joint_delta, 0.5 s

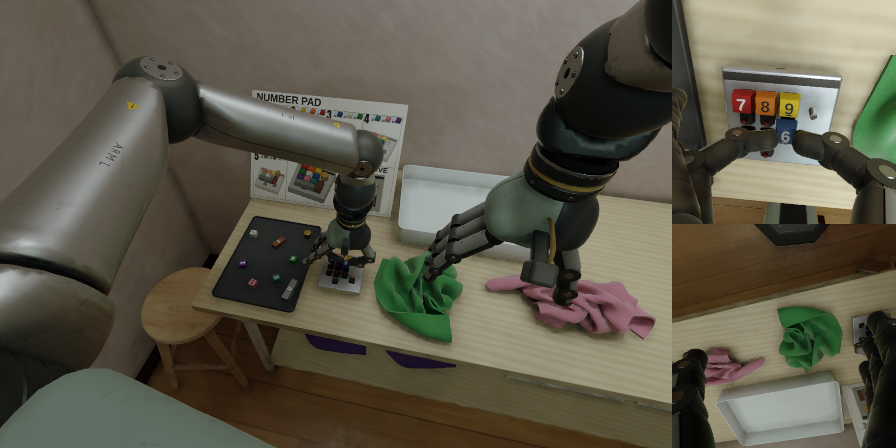R joints 135 26 -102 122 -74 38 97, 396 -76 1130, 0 0 -100, 0 100 0, 126, tips 0 -75 145, 23 74 147, 0 74 147, -23 74 147. L joints 98 25 -118 92 -68 5 -105, 543 162 844, -1 5 -100, 15 -99 -5, 10, tips 0 16 129, 23 -82 143, 0 -12 131, -23 -91 138. Torso joints 727. Base. Camera 130 28 1452, 63 24 -74, 35 -93 0

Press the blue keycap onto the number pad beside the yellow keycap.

L489492496491503493506490t500496498i500500500m500506497r500501501 B500500500
